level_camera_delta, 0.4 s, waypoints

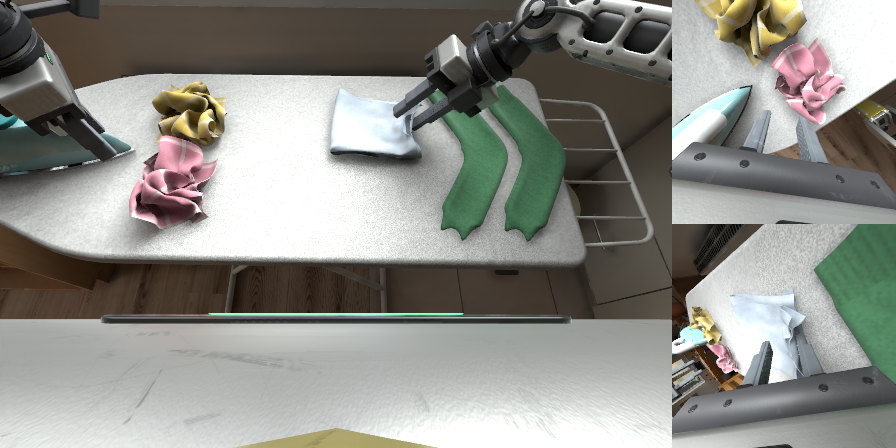R 122 414 382, -64 77 0, 77 63 -5, 34. L -309 333 270, 1 100 0, 57 -1 -82, 37. Base. Head 0 66. Camera 1325, 0 91 41, 100 0 0

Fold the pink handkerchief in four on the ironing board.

R521462498498504477503 L500500500
